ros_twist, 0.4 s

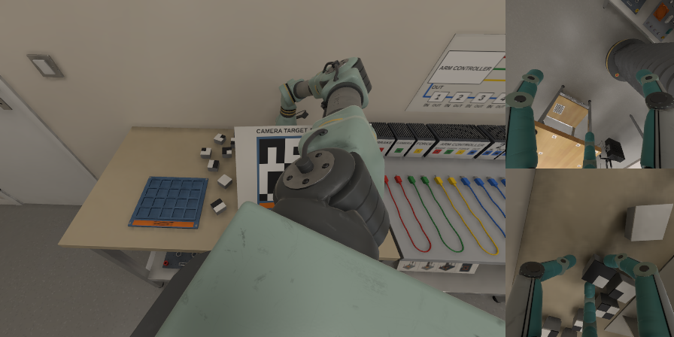R 267 -735 33, 0 0 -100, -41 91 0, 48, tips 0 -32 146, 28 16 146, -28 16 146. L 354 382 408, 0 0 -100, 0 -100 0, 142, tips 0 82 147, 71 -41 147, -71 -41 147. Base. Head -62 50. Camera 61 -69 671, 30 -56 -77, -88 -48 0

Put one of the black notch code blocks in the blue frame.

right_twist: {linear: {x: -0.004, y: 0.004, z: 0.002}, angular: {x: 0.00, y: 0.00, z: 0.00}}
right_gripper: {position: 0.042}
right_thumb: {thumb_x: 0.000, thumb_y: 0.005, thumb_z: -0.001}
right_index: {index_x: -0.004, index_y: -0.002, index_z: 0.000}
right_middle: {middle_x: 0.005, middle_y: -0.003, middle_z: -0.001}
left_twist: {linear: {x: 0.000, y: 0.000, z: 0.000}, angular: {x: 0.00, y: 0.00, z: 0.00}}
left_gripper: {position: 0.142}
left_thumb: {thumb_x: 0.000, thumb_y: 0.000, thumb_z: 0.000}
left_index: {index_x: 0.000, index_y: 0.000, index_z: 0.000}
left_middle: {middle_x: 0.000, middle_y: 0.000, middle_z: 0.000}
cmd_vel: {linear: {x: 0.000, y: 0.000}, angular: {z: 0.000}}
head: {pan: 0.00, tilt: 0.00}
